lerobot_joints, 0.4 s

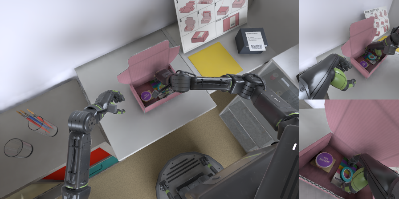R joints 56 19 -65 97 26 -89 63, 529 -33 31, -2 0 -100, 100 0 -2, 61, tips 15 9 124, 24 85 126, 7 85 125, -10 41 63, -22 40 57. L joints 47 52 -34 105 82 -70 26, 494 181 141, -18 -46 -87, -94 35 1, 35, tips 15 -22 125, 21 -71 125, 4 -72 125, -13 -72 122, -28 -74 109. Torso joints 389. Base. Camera 176 209 903, 34 -17 -92, -49 -87 -2
{"right_j1.pos": 56.2, "right_j2.pos": 19.0, "right_j3.pos": -64.9, "right_j4.pos": 97.4, "right_j5.pos": 26.1, "right_j6.pos": -89.0, "right_j7.pos": 62.7, "right_grip.pos": 64, "right_thumb_x.pos": 15.4, "right_thumb_y.pos": 8.9, "right_thumb_z.pos": 124.4, "right_index_x.pos": 23.6, "right_index_y.pos": 84.9, "right_index_z.pos": 125.7, "right_middle_x.pos": 6.6, "right_middle_y.pos": 85.1, "right_middle_z.pos": 125.2, "right_ring_x.pos": -10.3, "right_ring_y.pos": 41.4, "right_ring_z.pos": 62.7, "right_little_x.pos": -21.5, "right_little_y.pos": 39.7, "right_little_z.pos": 56.8, "left_j1.pos": 46.6, "left_j2.pos": 51.5, "left_j3.pos": -34.1, "left_j4.pos": 104.5, "left_j5.pos": 81.9, "left_j6.pos": -70.0, "left_j7.pos": 25.8, "left_grip.pos": 36, "left_thumb_x.pos": 15.1, "left_thumb_y.pos": -21.5, "left_thumb_z.pos": 124.7, "left_index_x.pos": 21.0, "left_index_y.pos": -71.4, "left_index_z.pos": 125.1, "left_middle_x.pos": 3.8, "left_middle_y.pos": -71.7, "left_middle_z.pos": 124.9, "left_ring_x.pos": -12.6, "left_ring_y.pos": -72.5, "left_ring_z.pos": 121.7, "left_little_x.pos": -27.6, "left_little_y.pos": -74.4, "left_little_z.pos": 109.2, "t1.pos": 388.7, "forward.pos": 0.0, "left.pos": 0.0, "turn_left.pos": 0.0}

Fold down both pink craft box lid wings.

{"right_j1.pos": 56.1, "right_j2.pos": 19.3, "right_j3.pos": -64.8, "right_j4.pos": 97.7, "right_j5.pos": 26.1, "right_j6.pos": -89.0, "right_j7.pos": 62.7, "right_grip.pos": 63, "right_thumb_x.pos": 15.4, "right_thumb_y.pos": 9.0, "right_thumb_z.pos": 124.3, "right_index_x.pos": 23.8, "right_index_y.pos": 84.8, "right_index_z.pos": 125.7, "right_middle_x.pos": 6.6, "right_middle_y.pos": 85.2, "right_middle_z.pos": 125.3, "right_ring_x.pos": -10.2, "right_ring_y.pos": 40.2, "right_ring_z.pos": 66.3, "right_little_x.pos": -21.5, "right_little_y.pos": 38.7, "right_little_z.pos": 59.8, "left_j1.pos": 46.6, "left_j2.pos": 51.5, "left_j3.pos": -34.1, "left_j4.pos": 104.5, "left_j5.pos": 81.9, "left_j6.pos": -70.1, "left_j7.pos": 25.8, "left_grip.pos": 37, "left_thumb_x.pos": 15.2, "left_thumb_y.pos": -21.0, "left_thumb_z.pos": 124.7, "left_index_x.pos": 21.0, "left_index_y.pos": -72.4, "left_index_z.pos": 125.6, "left_middle_x.pos": 3.8, "left_middle_y.pos": -72.3, "left_middle_z.pos": 124.8, "left_ring_x.pos": -12.6, "left_ring_y.pos": -72.6, "left_ring_z.pos": 121.8, "left_little_x.pos": -27.5, "left_little_y.pos": -75.0, "left_little_z.pos": 109.2, "t1.pos": 388.7, "forward.pos": -0.1, "left.pos": 0.2, "turn_left.pos": 0.0}
